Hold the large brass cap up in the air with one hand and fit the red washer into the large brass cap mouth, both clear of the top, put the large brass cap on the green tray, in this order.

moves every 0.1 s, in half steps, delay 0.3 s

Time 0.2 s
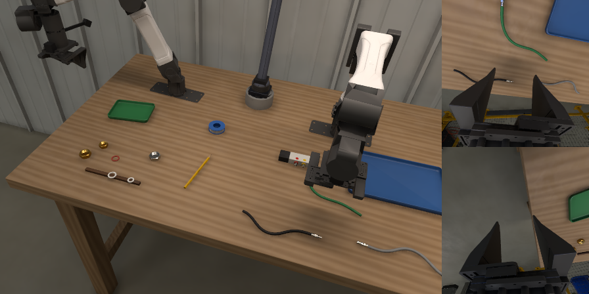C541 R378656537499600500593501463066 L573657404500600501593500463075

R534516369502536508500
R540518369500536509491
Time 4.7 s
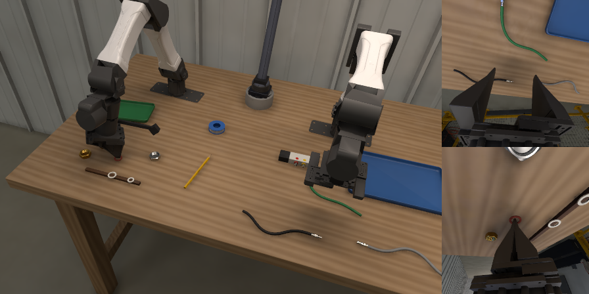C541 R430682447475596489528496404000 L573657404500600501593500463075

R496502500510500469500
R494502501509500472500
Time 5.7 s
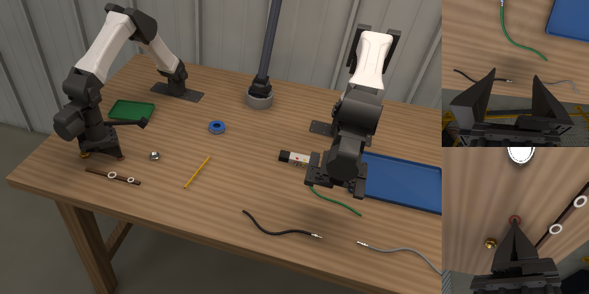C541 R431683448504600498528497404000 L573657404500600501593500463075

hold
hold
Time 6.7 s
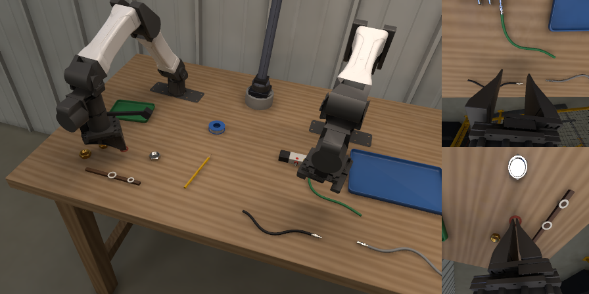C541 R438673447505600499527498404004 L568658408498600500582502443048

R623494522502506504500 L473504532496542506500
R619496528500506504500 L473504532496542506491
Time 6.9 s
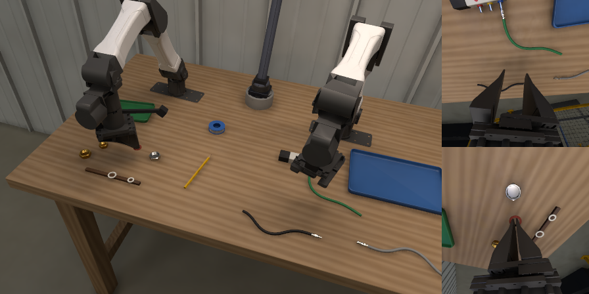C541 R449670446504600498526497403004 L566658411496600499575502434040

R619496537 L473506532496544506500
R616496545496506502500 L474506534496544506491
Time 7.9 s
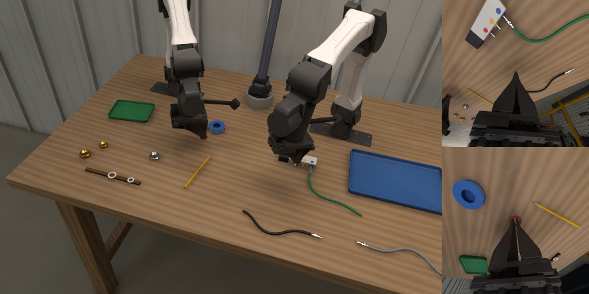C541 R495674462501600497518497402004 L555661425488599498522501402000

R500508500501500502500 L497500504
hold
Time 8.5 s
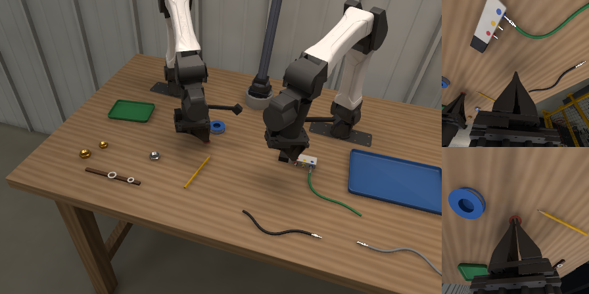C541 R497678463501600496518496402004 L553662427487599499512500401000

R498518501
R498522501
R501524502503500501500
R499526503
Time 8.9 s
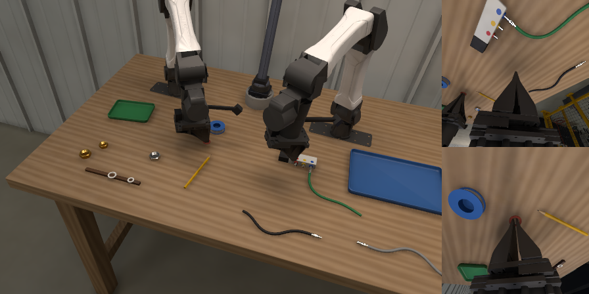C541 R497678463501600496518496402004 L553662427487599499512500401000

R499526503504500503500
hold
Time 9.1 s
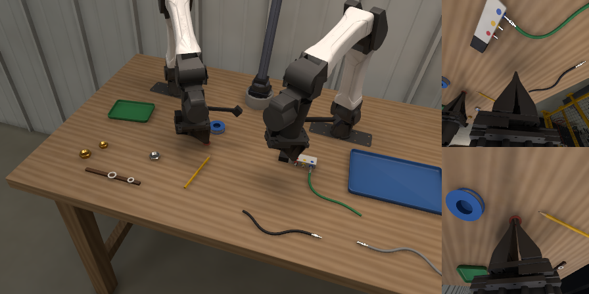C541 R497680463501600496518496402004 L553662427487599499512500401000

hold
R499516503503500501495
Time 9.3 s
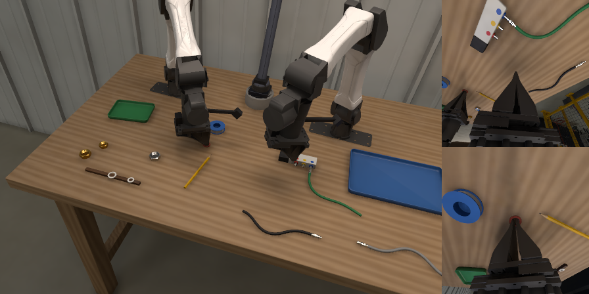C541 R497682463501600497518496402004 L553662427487599499512500401000

hold
hold
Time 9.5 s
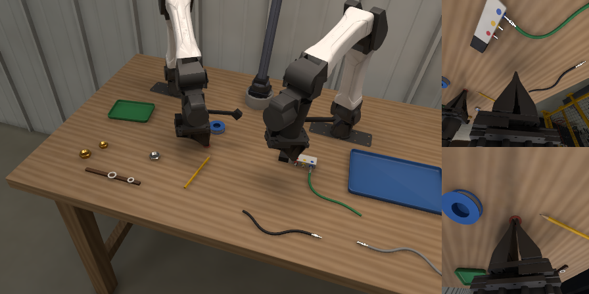C541 R497682463501600497518496402004 L553662427487599499512500401000

hold
R498512501
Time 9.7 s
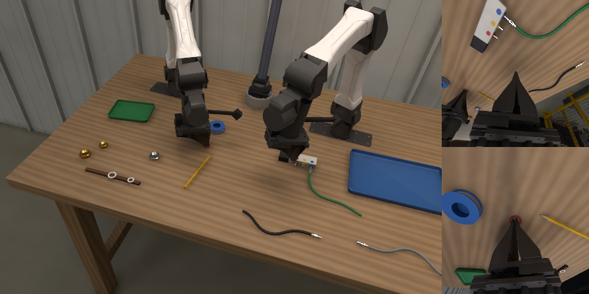C541 R497682463501600497518497402000 L553662427487599499512500401000

R498500501501500502500
R500486500
R498470496498500501500
R501458493
R503460492
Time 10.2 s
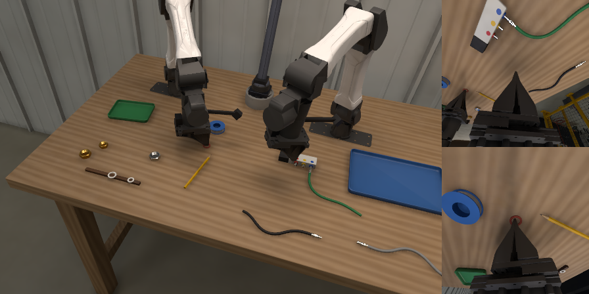C541 R497682463501600497518497402000 L553662427487599499512500401000

R501470493
R501482497
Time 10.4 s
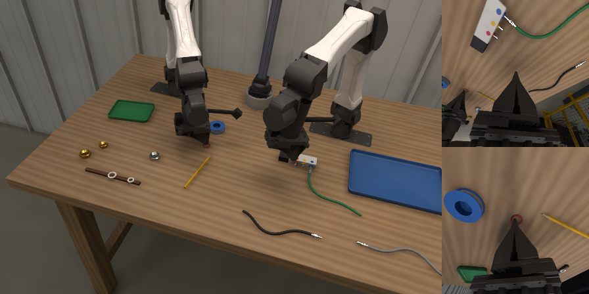C541 R497681463501600498518498402000 L553662427487599499512500401000

R499490498
hold
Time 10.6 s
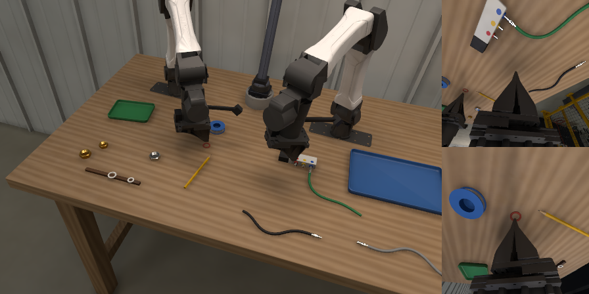C541 R497677463501600497518497402000 L553662427487599499512500401000

hold
R492468488499502498500 L475500507501512502500
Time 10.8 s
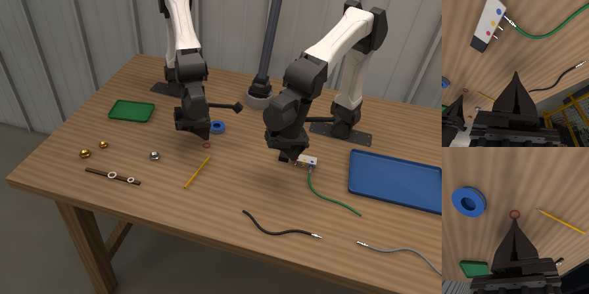C541 R497676463501600497518497402000 L553662427487599499512500401000

R480444476500506496510 L449500513502524504500
R456442459502516490508 L429500518500530504500
R428458445505524487504 L425500520500532504500
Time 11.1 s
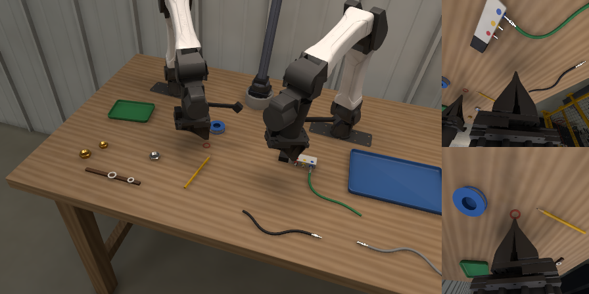C541 R497676463501600497518497402000 L553662427487599499512500401000

R404478441508530483500 L425502524502534504500
R393490442509532481505 L426504526502534504500
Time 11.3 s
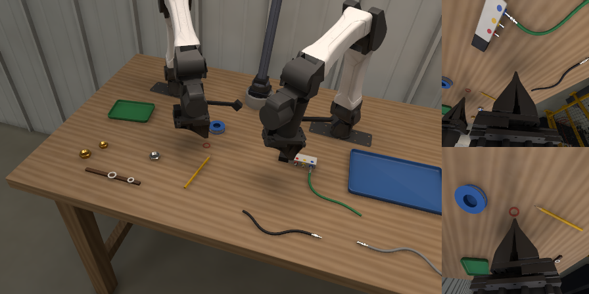C541 R496672461502600497517497401008 L550662428486599500506501400000

R387494447508532479500 L425504529502534504500
R383496453505532478505 L427504532502534504500
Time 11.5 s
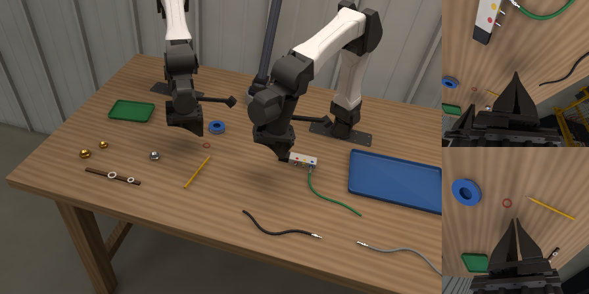C541 R490667457506600497510497401012 L544662430484599501496500400000

R378496462501530479500 L427504538502534504500
R375498468500530480505 L427506543504534503500
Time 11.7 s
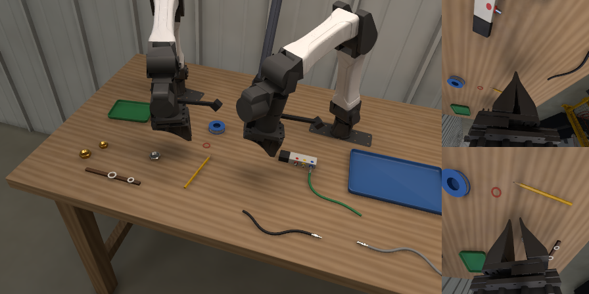C541 R481666452511599499501499400017 L537662431483599503487500401000

R372500476498530481500 L429508546504534503500
R371504483497530479504 L430508548502534504500
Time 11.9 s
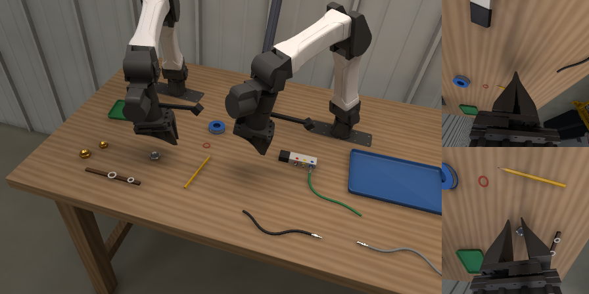C541 R472666447517599499491501400022 L531662434483598505477500403000

R370504492495530480500 L432510552502532504500
R370504497495530480505 L432512554502532504500
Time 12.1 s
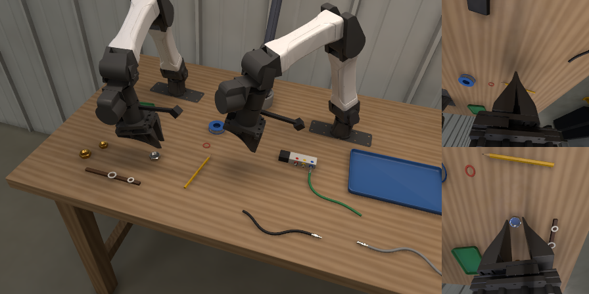C541 R461666444522597497483501402027 L525663437482598507467501405000

R370504506494530483500 L434512557504534503500
R371506512492530484504 L437514563504534503500
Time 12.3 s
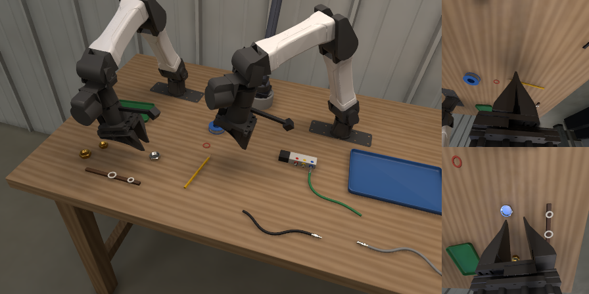C541 R450666442527596494474502403031 L519663441482598509458501409000

R371506523491530485500 L441514567504534503500
R374508528491530485504 L446518569504532503500
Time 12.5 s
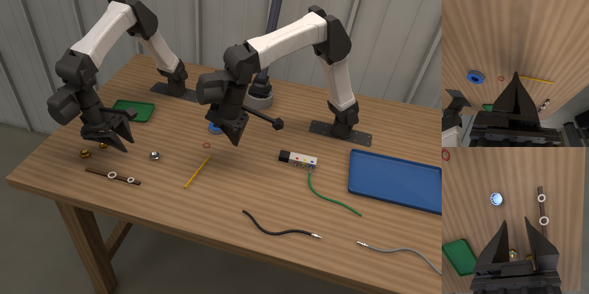C541 R439666442532594490466502406036 L513664446481598511450500413000

R381512534489528485500 L456522561504528503500
R395518536490524487500 L464526550501524502500
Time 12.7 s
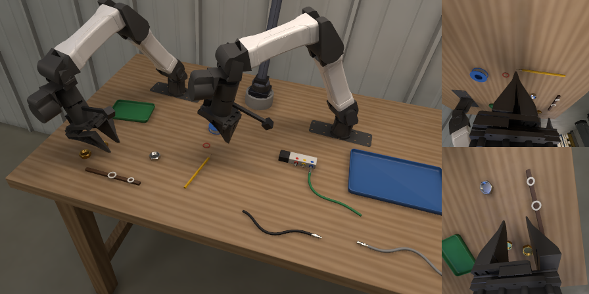C541 R428667442535592485458501409040 L507665450482597514441500419000

R428528529491518491500 L475528532501516502500
R459534517 L484530518
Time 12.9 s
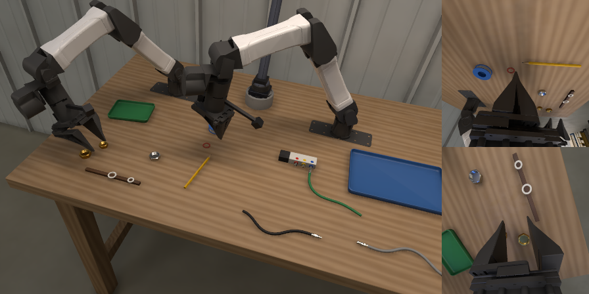C541 R417667444537590479450501414044 L502666456482597516434500425000

R484526508 L491522509
hold
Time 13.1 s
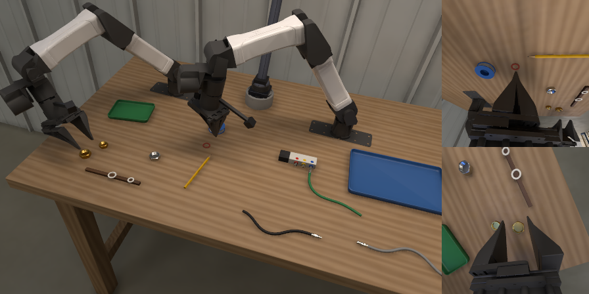C541 R407668447539588473443500418044 L499668461483597518429500430000

hold
hold
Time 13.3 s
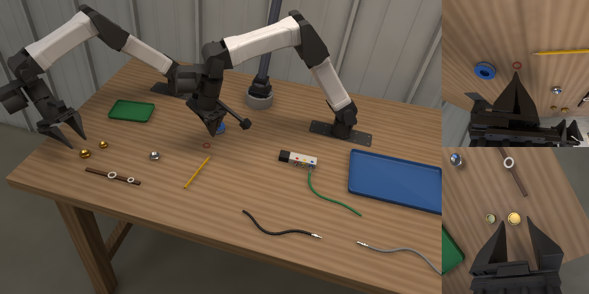C541 R403671449539587470440500420044 L498671463483597519427500432000

R506518504499502498500 L490522511503502501500
R510528507499504498497 L480538518502500504500
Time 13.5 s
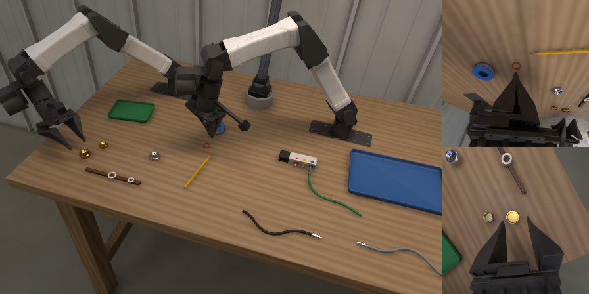C541 R402672450539587470440499420044 L497671463482597518427499432000

R513526505 L480546518502500504500
R507514501498502501500 L485542516502500504500
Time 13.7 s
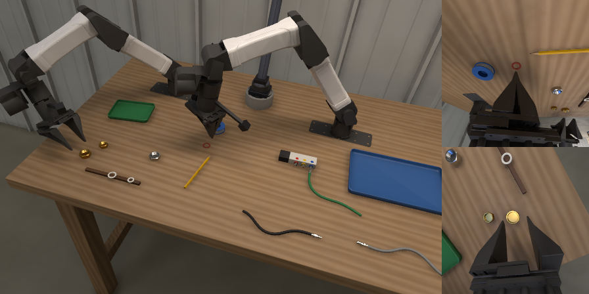C541 R402672450539587470439499420044 L497671463482597518427499432000

R500500500 L491532509
L495522504
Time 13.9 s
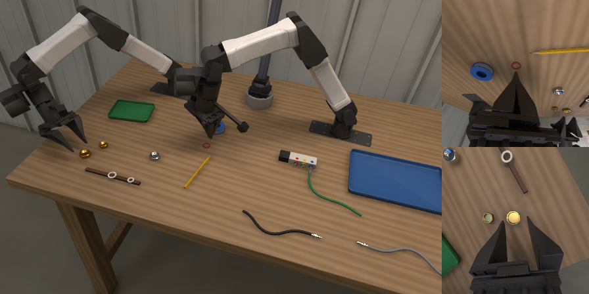C541 R403675450539587469439500421041 L495674464481596519426499432000

hold
R500496500
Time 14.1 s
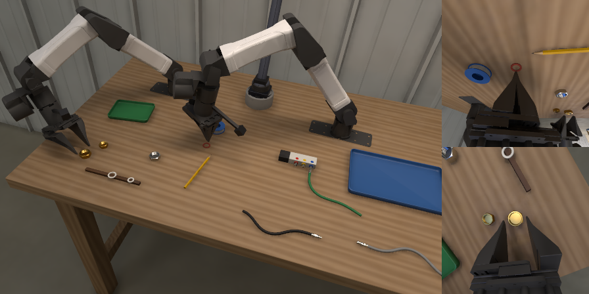C541 R403677451540587469438500421041 L494677465480596519426498432000

hold
hold
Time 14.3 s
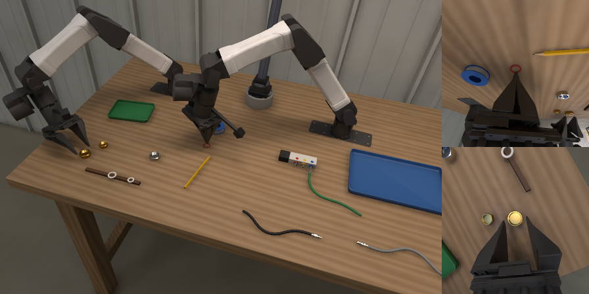C541 R404677451539587469438500421041 L493679465479596519426497432000

R501502497 L503514505
R502510499 L502520508
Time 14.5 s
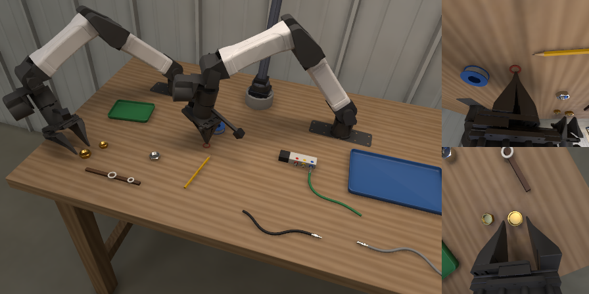C541 R403677451539587469438500421041 L493679465479596519426497432000

R500516500 L503522505
R502518499500500500500 L503518501500500500500
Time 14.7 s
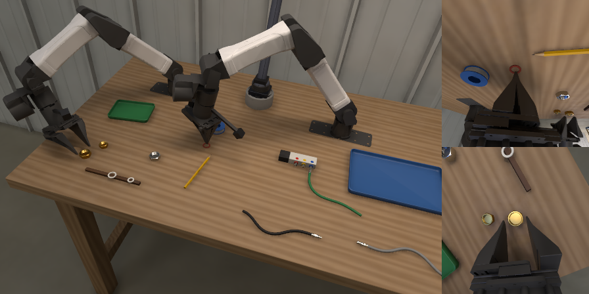C541 R404678451539587469438500421041 L493679465479596519426497432000

R502516499 L502514499
R502514499 L502516499
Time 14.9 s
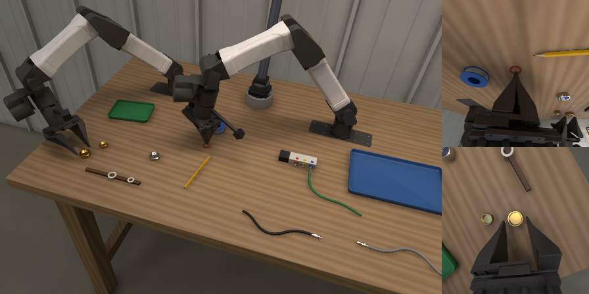C541 R404679451539587469438500421041 L493680465479596519426497432000

R503512501502500499500 L503512496
R503510501502500499460 L506506493501500502500
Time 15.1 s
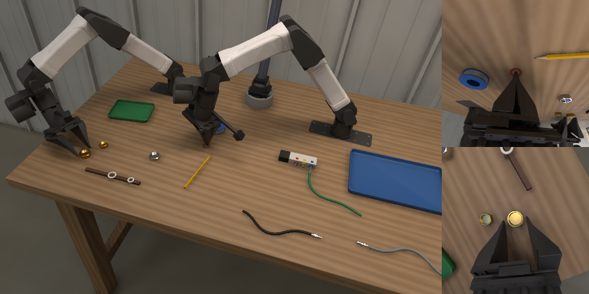C541 R404680451539587469438499421041 L493681465479596519427497432000

L510508489
L517508483500500500500
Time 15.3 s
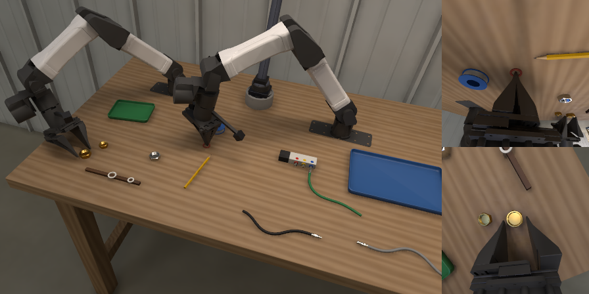C541 R404681451538587469438499421041 L493682465479596519427497432000

R504510503 L518512483496500495500
L523514483490500489500
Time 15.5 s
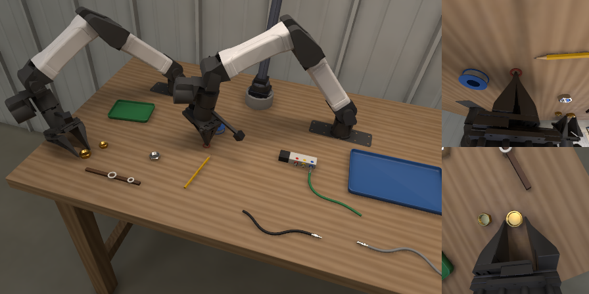C541 R404681450538587468438498421029 L493681465478596519426497432000

L523514483484498481500
L523514483477498475500
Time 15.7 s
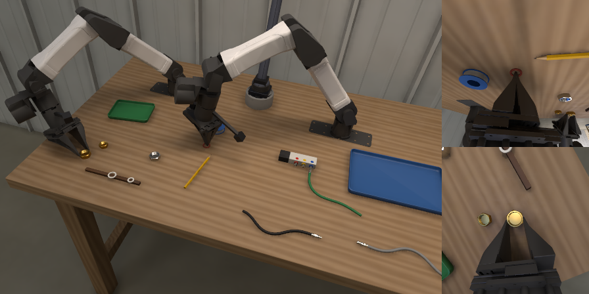C541 R404681451538587468438498421029 L494681465476595520426496433000

L516514486473498471500
L512512492470498470500
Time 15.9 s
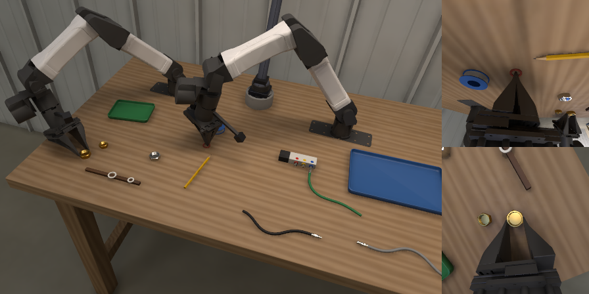C541 R404681451538587468438498421029 L494681465477595520426496433000

L508512498473498471500
L508510498477498475500
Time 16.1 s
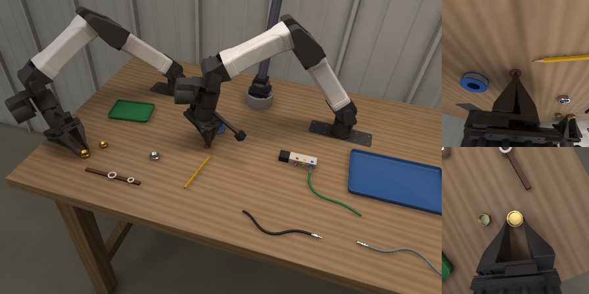C541 R404681451538587468438498421029 L495682464481597515426496433000

L506510499485500483500
hold
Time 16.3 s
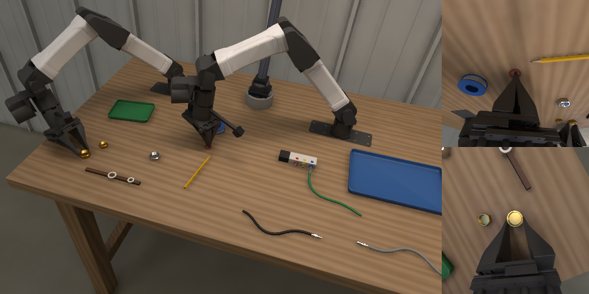C541 R404681451538587468438498421029 L495682463489599507426496433000

hold
L506510499497498495510
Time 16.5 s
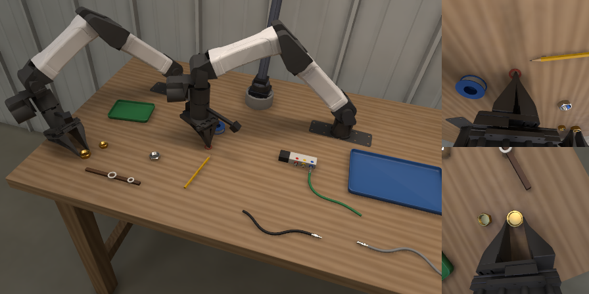C541 R404681451538587468438498421029 L495682463496600500426496433000

L504510500497498495509
hold
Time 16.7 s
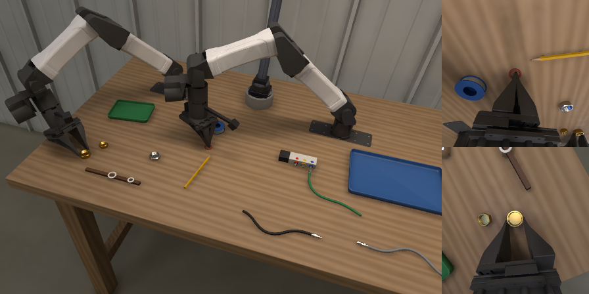C541 R404681451538587468438498421029 L495682463498600497425496433000

hold
hold
